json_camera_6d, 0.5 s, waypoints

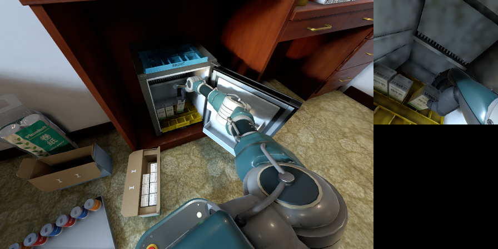R -39 -186 919, -17 59 79, -36 -78 51, 33, tips 16 20 124, 24 69 125, 7 68 125, -10 43 56, -22 42 51. Base. Head -32 52. Camera 939, 0 -61 -79
{"arm": {"position": [-0.039, -0.186, 0.919], "rotation": [-0.919, 0.195, -0.344, -0.357, -0.782, 0.511], "gripper": 0.033, "thumb": [0.016, 0.020, 0.124], "index": [0.024, 0.069, 0.125], "middle": [0.007, 0.068, 0.125], "ring": [-0.010, 0.043, 0.056], "little": [-0.022, 0.042, 0.051]}, "base": [0.000, 0.000, 0.000], "head": [-0.558, 0.907]}

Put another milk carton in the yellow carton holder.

{"arm": {"position": [-0.051, -0.179, 0.926], "rotation": [-0.916, 0.186, -0.356, -0.356, -0.787, 0.504], "gripper": 0.018, "thumb": [0.019, 0.052, 0.114], "index": [0.022, 0.055, 0.121], "middle": [0.006, 0.052, 0.119], "ring": [-0.010, 0.043, 0.056], "little": [-0.021, 0.042, 0.051]}, "base": [0.000, 0.000, 0.000], "head": [-0.556, 0.906]}
